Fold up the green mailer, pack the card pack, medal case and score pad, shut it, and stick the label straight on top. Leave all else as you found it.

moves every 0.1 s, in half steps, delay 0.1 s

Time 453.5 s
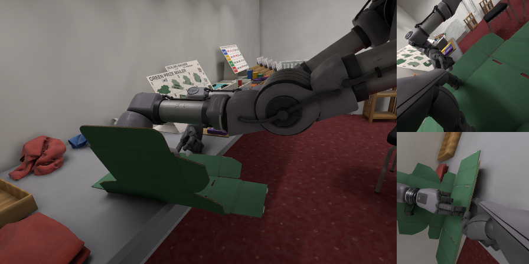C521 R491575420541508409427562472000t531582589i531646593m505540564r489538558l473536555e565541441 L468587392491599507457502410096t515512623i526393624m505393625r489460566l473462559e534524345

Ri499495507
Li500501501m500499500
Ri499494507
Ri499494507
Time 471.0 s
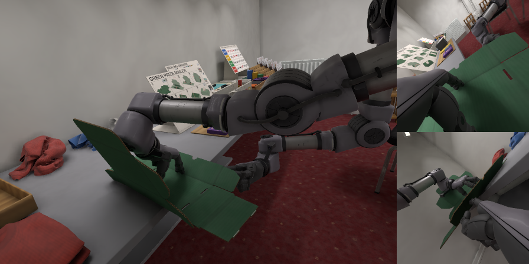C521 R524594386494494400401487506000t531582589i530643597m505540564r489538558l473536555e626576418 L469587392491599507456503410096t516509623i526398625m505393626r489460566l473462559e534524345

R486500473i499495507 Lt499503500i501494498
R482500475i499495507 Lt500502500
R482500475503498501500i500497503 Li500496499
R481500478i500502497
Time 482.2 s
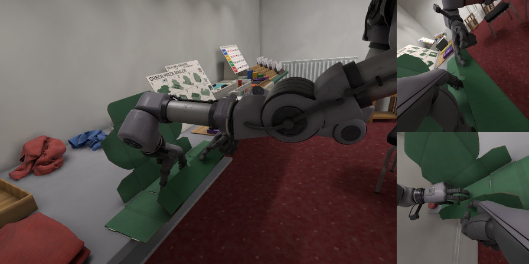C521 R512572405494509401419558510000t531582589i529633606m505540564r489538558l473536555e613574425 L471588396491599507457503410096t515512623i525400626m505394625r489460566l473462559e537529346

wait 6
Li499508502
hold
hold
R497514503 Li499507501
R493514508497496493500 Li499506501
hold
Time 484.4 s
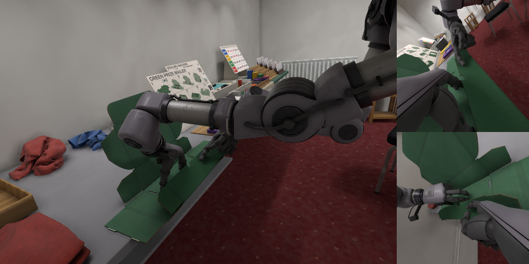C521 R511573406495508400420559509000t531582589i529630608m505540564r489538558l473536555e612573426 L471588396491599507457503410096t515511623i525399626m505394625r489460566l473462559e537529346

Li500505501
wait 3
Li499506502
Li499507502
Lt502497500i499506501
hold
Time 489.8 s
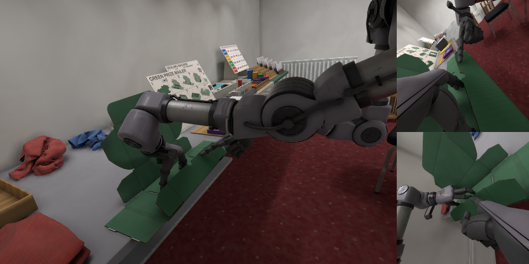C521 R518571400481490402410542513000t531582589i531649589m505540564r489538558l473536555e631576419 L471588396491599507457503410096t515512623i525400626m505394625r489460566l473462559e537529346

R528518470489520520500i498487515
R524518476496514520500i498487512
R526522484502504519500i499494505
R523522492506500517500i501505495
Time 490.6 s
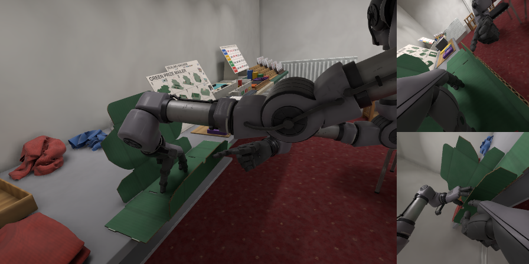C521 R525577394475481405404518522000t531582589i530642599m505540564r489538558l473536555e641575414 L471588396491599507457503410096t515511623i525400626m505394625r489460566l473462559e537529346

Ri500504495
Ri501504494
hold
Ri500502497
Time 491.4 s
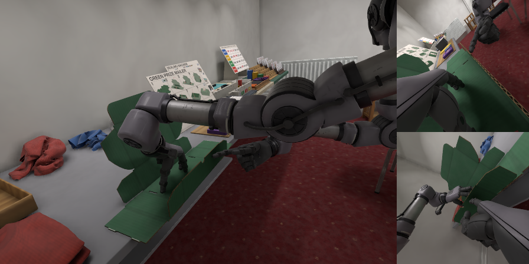C521 R526577394475481405404518522000t531582589i530642599m505540564r489538558l473536555e641575414 L471588396491599507457503410096t515511623i525400626m505394625r489460566l473462559e537529347

Ri500501499
hold
Ri500502498 Lt500496501
R509508496502500505500i500502497
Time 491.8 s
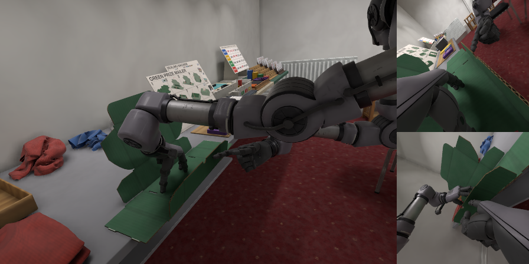C521 R525577394475481405404518522000t531582589i530642599m505540564r489538558l473536555e641575414 L471588396491599507457503410096t515511623i525400626m505394625r489460566l473462559e537529347

R516518493506500513500i501505493
R515518495506500513500i501505493
R510510498i501504495
Ri500501498
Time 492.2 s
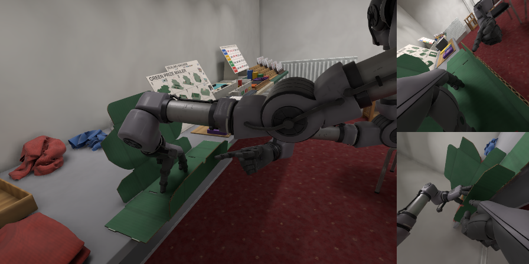C521 R527580393476482405403510522000t531582589i531646593m505540564r489538558l473536555e642575415 L471588396491599507457503410096t515511623i525400626m505394625r489460566l473462559e537529346

Ri500499501
Ri500497503
Ri500498503
Ri500498502
hold
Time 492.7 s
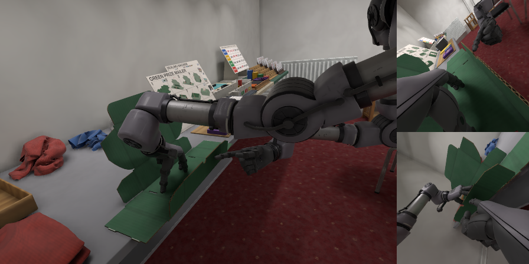C521 R527580393476482404403510522000t531582589i530644596m505540564r489538558l473536555e642575415 L471588396491599507457503410096t515511623i525400626m505394625r489460566l473462559e537529346

hold
hold
hold
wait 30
R521484513497502484500
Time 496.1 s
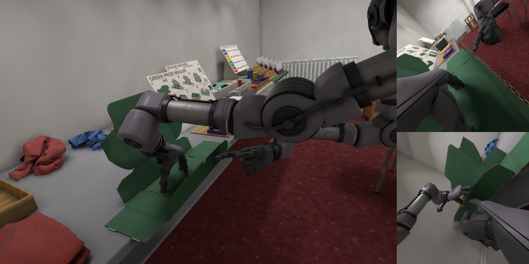C521 R527580393476482404403510522000t531582589i530643597m505540564r489538558l473536555e642575415 L471588396491599507457503410096t515511623i525400626m505394625r489460566l473462559e537529346

R540468526495502469500
R550460534494502463500
R548462538496502462500
R543466557500500465500 Lt501497500
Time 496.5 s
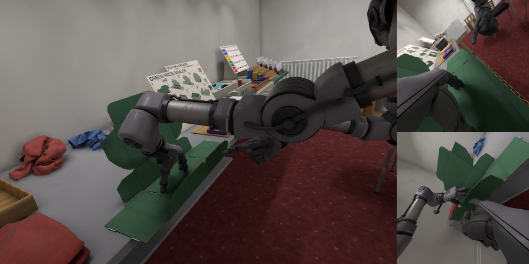C521 R535572400471486405409534523000t531582589i530643597m505540564r489538558l473536555e653572419 L471588396491599507457503410096t515511623i525400626m505394625r489460566l473462559e537529346

R539472581506498469500
R535476598509496472500 Li499510502
R528478597510496474500
R501484590509496476500 Lt501497501
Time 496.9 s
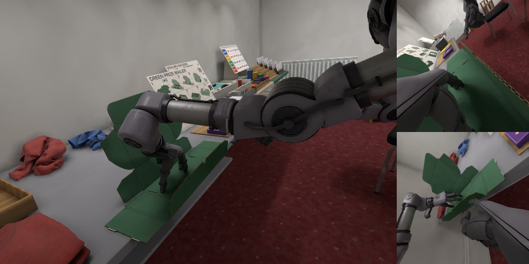C521 R542567419471499404418552524000t531582589i530643597m505540564r489538558l473536555e661560455 L471588396491599507457502410096t515511622i525400626m505394625r489460566l473462559e537529347

R464492577507496481500
R434496567505496487500
R418500561504496489500
R412502559504496489500
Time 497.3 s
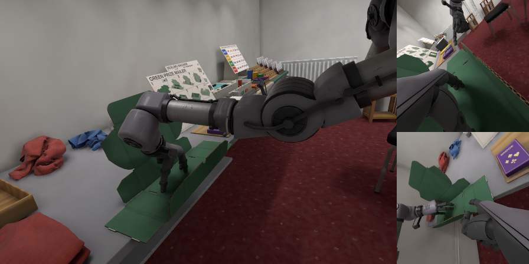C521 R528566436475506403424560524000t531582589i530643597m505540564r489538558l473536555e645557467 L472587396491599507457503410096t515511623i525401626m505394625r489460566l473462559e537529347

R411504560504496489500
R408506554505496491500
R405510547506498493500
R401518533
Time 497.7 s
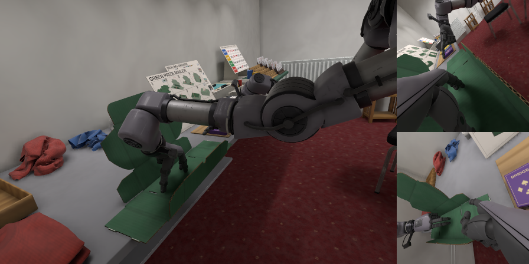C521 R507568447478510403427564524000t531582589i530643597m505540564r489538558l473536555e619561463 L472587396491599507457503410096t515510623i525401626m505394625r489460566l473462559e537529347

R405524518501500497500 Lt501497501
R432524489
R465522461
R486522445 Lt500497500
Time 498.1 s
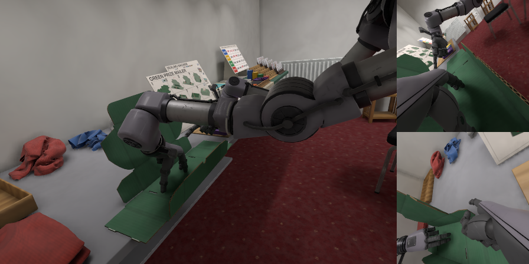C521 R494572443478510403427564523000t531582589i530643597m505540564r489538558l473536555e601561455 L472587396491599507457503410096t516510623i525401626m505394625r489460566l473462559e537529347

R490520443
R494514461
Lt501497501
Ri500500501
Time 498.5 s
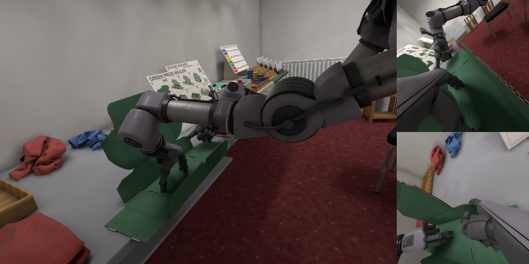C521 R493574437478511403427564524000t531582589i530644596m505540564r489538558l473536555e600564448 L471587396491599507457502410096t515510622i525400626m505394625r489460566l473462559e537529347

Ri500498503
hold
Ri500497504
hold
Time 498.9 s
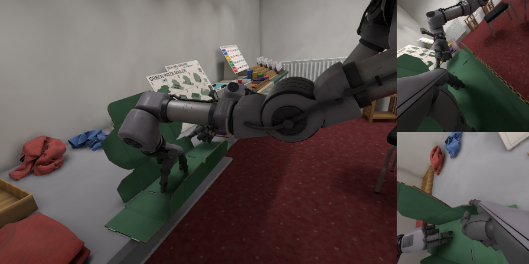C521 R493574438477511403427564524000t531582589i530642599m505540564r489538558l473536555e600564448 L472587396491599507457503410096t515511623i525401626m505394625r489460566l473462559e537529347

Ri500499501
Ri500504495
Ri501505493
hold
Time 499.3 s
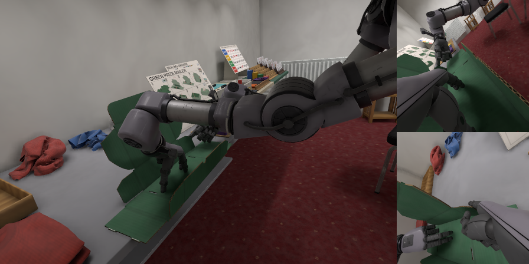C521 R493574437478511403427564524000t531582589i530644596m505540564r489538558l473536555e600564448 L471587396491599507457503410096t515510623i525401626m505394625r489460566l473462559e537529347

R506502499i501505493
R519504503i501505493
R534504502500496500500i501505493 Lt500498500
R547500501500488500500i500499501
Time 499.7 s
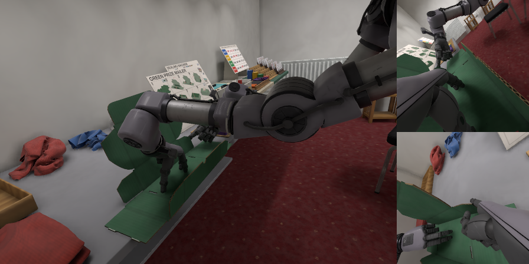C521 R496574438479511403427564523000t531582589i531649589m505540564r489538558l473536555e603564449 L471587396491599507457502410096t515510623i525400626m505394625r489460566l473462559e537529347

R547494497500482500500i499496505
R544492491500478500500i499496506 Lt501497501
R539492485500474500500i500500499
R529492482500474500500i501505493
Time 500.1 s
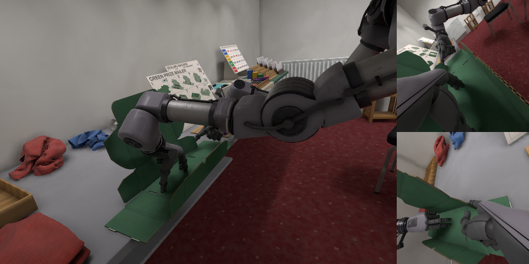C521 R506572436496511401424564510000t531582589i531645595m505540564r489538558l473536555e606564453 L472587396491599507457503410096t515511623i525401626m505394625r489460566l473462559e537529347

R520494482500472500500i501505493
R513496481500472500500i501505493
R506496480500474500500i500503495 Lt501497500
R497498475499478498500i500500499
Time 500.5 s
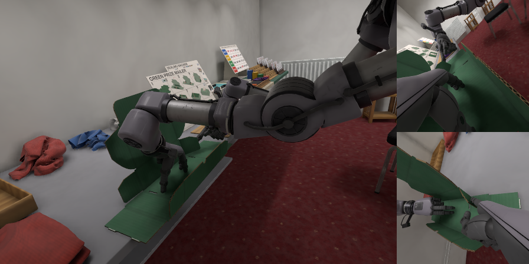C521 R508571433512511401423564498000t531582589i531651587m505540564r489538558l473536555e600562453 L472587396491599507457503410096t515510623i525401626m505394625r489460566l473462559e537529347

R491500471499484498500i500498503
R488500468i499495507
R486502469i499496506
R483502472
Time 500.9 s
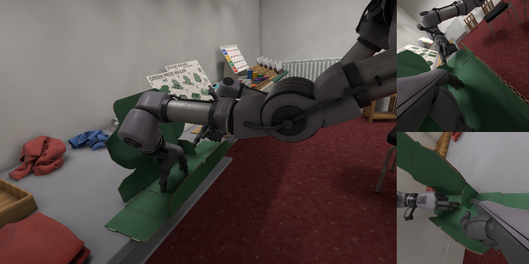C521 R505571427519511402424565493000t531582589i531645594m505540564r489538558l473536555e594561448 L471587396491599507457502410096t515510622i525400626m505394625r489460566l473462559e537529347

R480504476i500502497
R478506481i501505493
R479506487
R481506491i501505493
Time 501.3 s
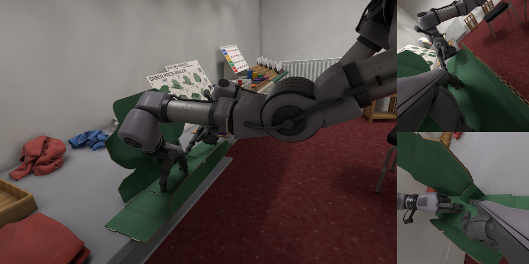C521 R500572423519511402424564492000t531582589i531648590m505540564r489538558l473536555e589560444 L471587396491599507457502410096t515510622i525400626m505394625r489460566l473462559e537529347

R482506495i501504493
R486504498i500502495
R488504499i500502497
Ri500501498
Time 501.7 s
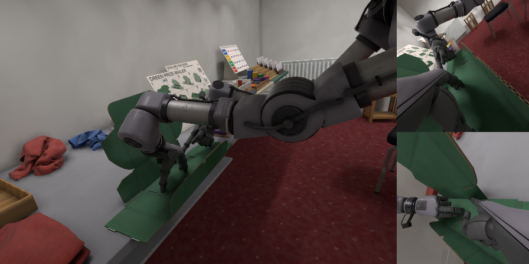C521 R496572422519511402424565492000t531582589i531649589m505540564r489538558l473536555e585558442 L471587396491599507457502410096t515510622i525400626m505394625r489460566l473462559e537529347

Ri500501499
Ri500497504
Ri499492510
Ri499489514
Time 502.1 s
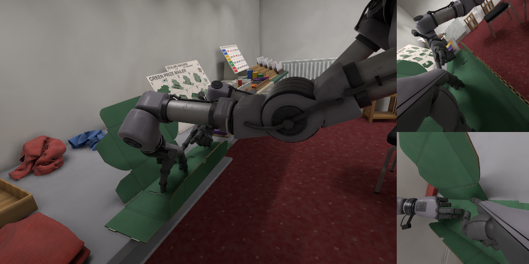C521 R496573422519511402424564492000t531582589i530644596m505540564r489538558l473536555e584558442 L471587396491599507457502410096t515510622i525400626m505394625r489460566l473462559e537529347

Ri498486514
Ri499489511
Ri500496503
Ri501507493
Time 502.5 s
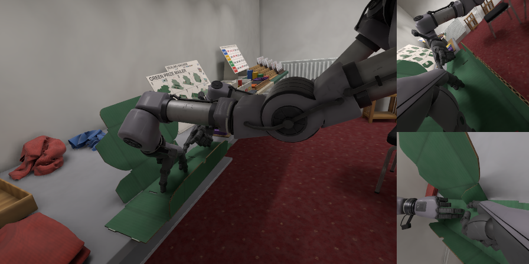C521 R496573422519511402424564492000t531582589i529632608m505540564r489538558l473536555e584558442 L471587396491599507457502410096t515510622i525400626m505394625r489460566l473462559e537529347

Ri501511489
Ri502513485
Ri502512484
Ri501511485
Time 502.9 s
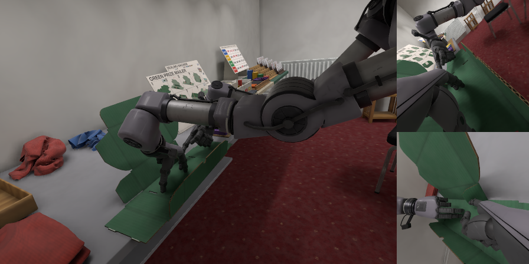C521 R496573422519511402424565492000t531582589i531648590m505540564r489538558l473536555e584558442 L471587396491599507457502410096t515510622i525400626m505394625r489460566l473462559e537529347

Ri501505493
Ri500498504
Ri499493510
Ri499490513
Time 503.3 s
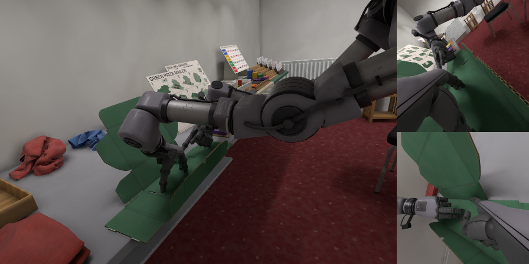C521 R496573422519511402424564492000t531582589i531645595m505540564r489538558l473536555e584558442 L471587396491599507457502410096t515510622i525400626m505394625r489460566l473462559e537529347

Ri498487515
Ri498488512
Ri499494505
Ri501504495
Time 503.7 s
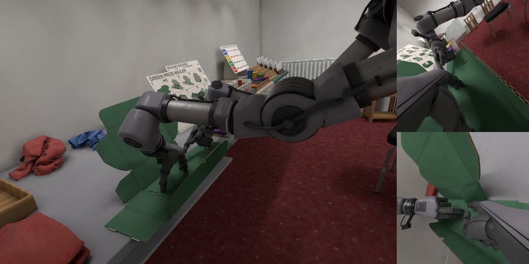C521 R496573423519511402424564493000t531582589i529633607m505540564r489538558l473536555e584558442 L471587396491599507457502410096t515510622i525400626m505394625r489460566l473462559e537529347

Ri501509490
Ri502513486
Ri502512485
Ri501511486
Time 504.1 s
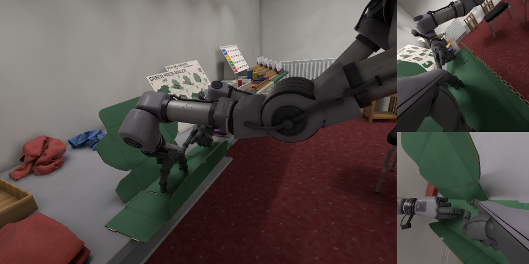C521 R496573422519511402424564492000t531582589i531645594m505540564r489538558l473536555e584558442 L471587396491599507457502410096t515510622i525400626m505394625r489460566l473462559e537529347

Ri501507490
Ri500501500
Ri499493510
Ri498488515
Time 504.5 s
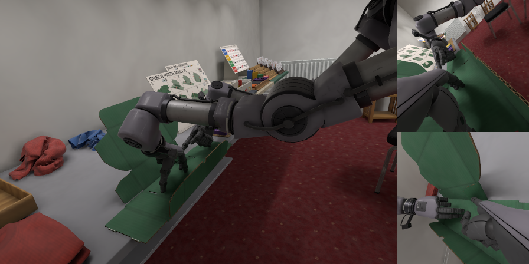C521 R496573422519511402424565492000t531582589i531648591m505540564r489538558l473536555e584558442 L471587396491599507457502410096t515510622i525400626m505394625r489460566l473462559e537529347

R507500501i498487515
R520498500i499488512
R531498501i499494505
R538498507i501504496
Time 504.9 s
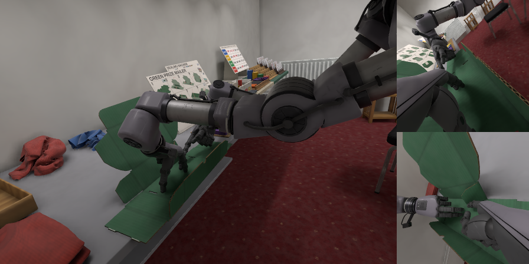C521 R500572423519511402424564493000t531582589i529633607m505540564r489538558l473536555e587560443 L471587396491599507457502410096t515510622i525400626m505394625r489460566l473462559e537529347

R538496516i501509491
R534496522i501509491
R529498524
R522502525
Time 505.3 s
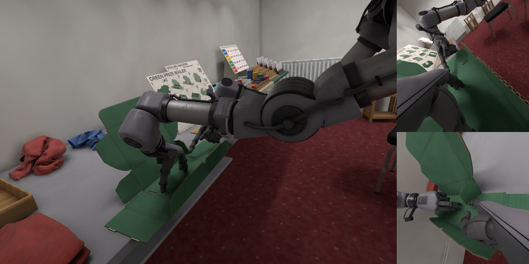C521 R506571427519511402424565493000t531582589i530642598m505540564r489538558l473536555e594561448 L471587396491599507457502410096t515510622i525400626m505394625r489460566l473462559e537529347

R518502525
R513502520500502500500
R509502516500506500500
R507502506
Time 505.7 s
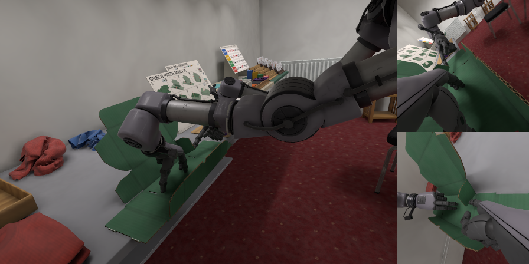C521 R508571432517511402424564494000t531582589i530643597m505540564r489538558l473536555e597561452 L471587396491599507457502410096t515510622i525400626m505394625r489460566l473462559e537529347

hold
hold
hold
R504502500
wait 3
R482502539499500512500
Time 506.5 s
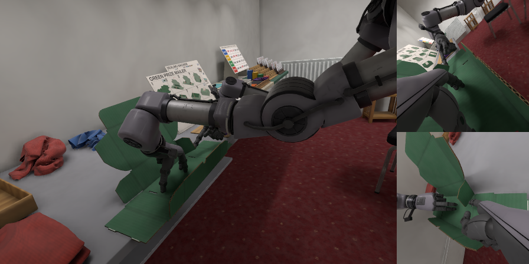C521 R508571432516511402424564495000t531582589i530643597m505540564r489538558l473536555e597561452 L471587396491599507457502410096t515510622i525400626m505394625r489460566l473462559e537529347

R460506573500502524500
R446518566504500533500 Lt501498501
R446534522507498534500
R449530470505498526500
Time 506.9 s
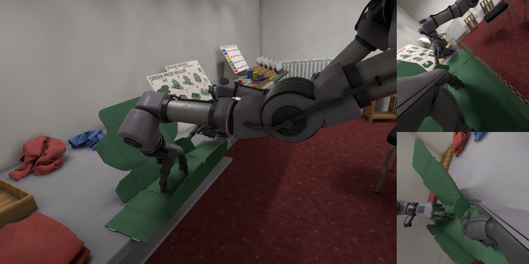C521 R499574443514515402413550495000t531582589i530643597m505540564r489538558l473536555e587553456 L472587396491599507457503410096t515511622i525401626m505394625r489460566l473462559e537529346

R459512442505500515500
R480498450
R504492474
R517490490
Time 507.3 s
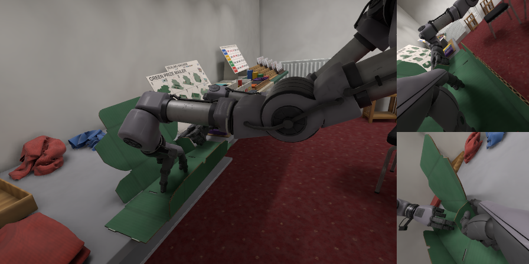C521 R492576435513518403409541495000t531582589i530643597m505540564r489538558l473536555e585555450 L471587396491599507457502410096t515510623i525401626m505394625r489460566l473462559e537529347

R519490489
R519492489i500500499
R518494492
R516496493
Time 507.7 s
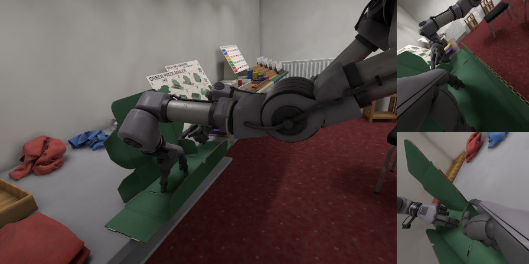C521 R495574433513519403409541496000t531582589i530643596m505540564r489538558l473536555e589558450 L472587396491599507457503410096t515510623i525401626m505394625r489460566l473462559e537529347

R515498493i500500501
R513500494i500497504
R511500495i499495507
hold
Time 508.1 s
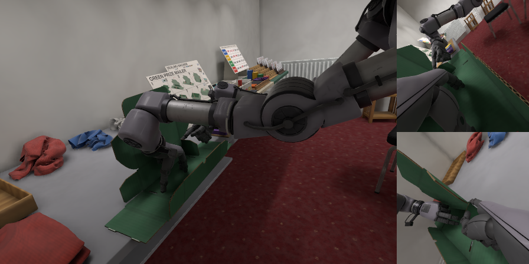C521 R497573432513519403409541496000t531582589i530642598m505540564r489538558l473536555e591559450 L472587396491599507457503410096t515510623i525401626m505394625r489460566l473462559e537529347

hold
R499502498i500499501
R494504501i501505493
R490506502i501505493
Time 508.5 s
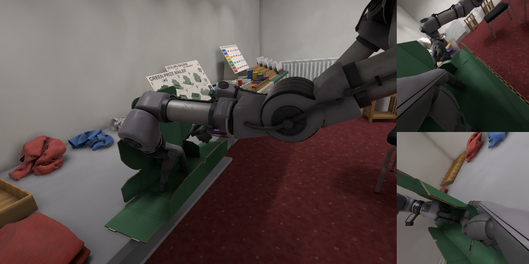C521 R496573432513518403409541496000t531582589i530642599m505540564r489538558l473536555e590558450 L472587396491599507457503410096t515510623i525401626m505394625r489460566l473462559e537529347

R491506504
R495506504i500499500
Ri500498503
hold
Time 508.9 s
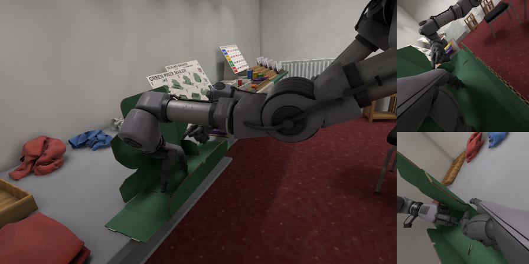C521 R495574433513518403409541495000t531582589i530644595m505540564r489538558l473536555e588557450 L472587396491599507457503410096t515510623i525401626m505394625r489460566l473462559e537529347

hold
Ri500499501
hold
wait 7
R505502502503500501500
